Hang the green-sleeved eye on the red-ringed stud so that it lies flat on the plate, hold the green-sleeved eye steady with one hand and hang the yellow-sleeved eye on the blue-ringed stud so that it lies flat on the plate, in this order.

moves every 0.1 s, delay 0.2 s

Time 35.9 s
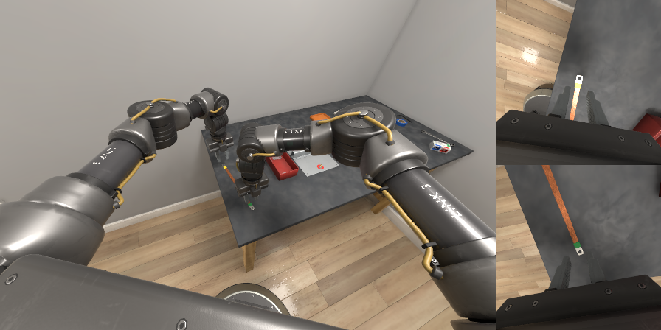C547 R505646337500600500591500541030e559554319 L472646393501600500588500547030e443563342

hold
Le498496499
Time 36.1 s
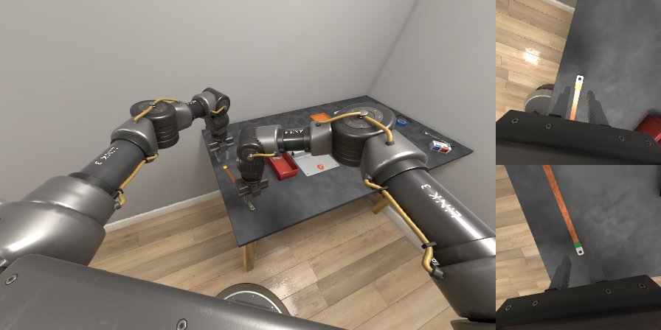C547 R506646337500600500591500541030e559554319 L472646393500600500588500547030e444563342

hold
hold
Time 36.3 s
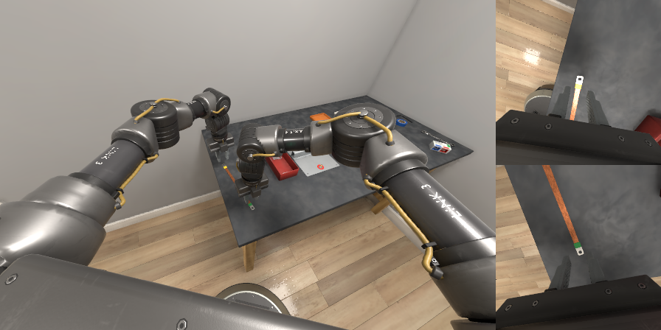C547 R506647337500600500591500541030e559554319 L472646393500600500588500547030e444562342

hold
R500505500500498500500 L500505500500499500500
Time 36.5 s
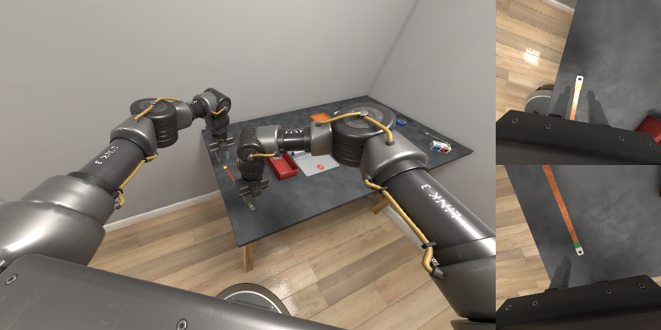C547 R506647337500600500591500541030e559554319 L472646393500600500588500547030e444562342

R500511499500496500500 L500511500500498500500
R501519499500493500500 L501519500500497500500e506508499
R501523499500492500500 L500523501500497499500e506509500
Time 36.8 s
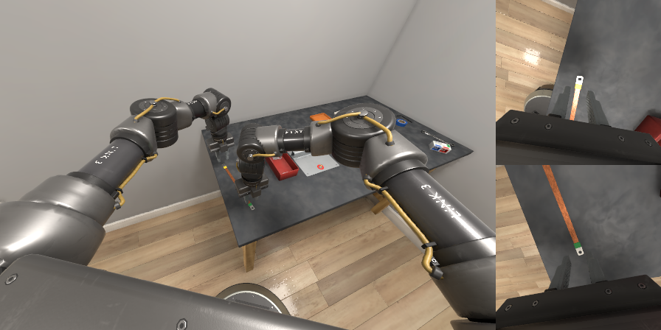C547 R506648337500600500591500542030e559555319 L472648393500600500588500548030e445563342

R501523499500493500500 L500522501500497499500e507509499
R501519499500496500500 L500519501e507510498
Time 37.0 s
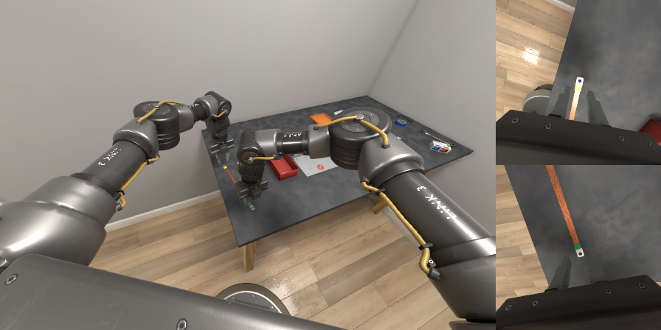C547 R506653337500600500588500548030e558558319 L472653393500600500587500550030e446565342

R500513500500498500500 L501513500
R500509500 L500509500
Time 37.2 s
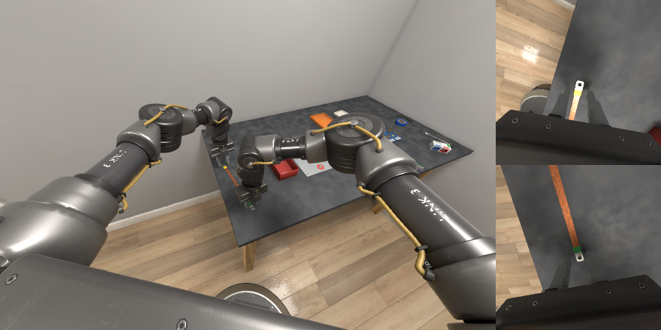C547 R506658336500600500586500551030e557561319 L472657393501600500586500551030e448567341

R500504500 L500504500
R500503499 L500503500
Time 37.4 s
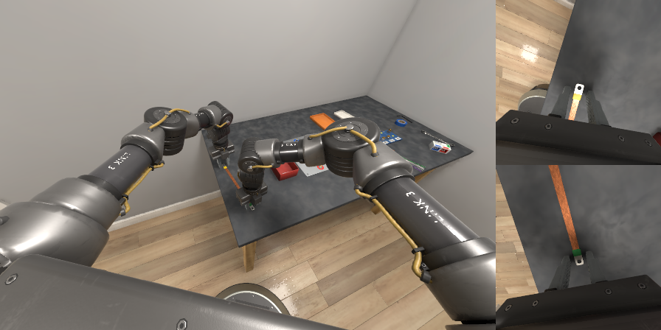C547 R506659336500600500586500552030e557562319 L472659393501600500586500551030e448568341

hold
hold
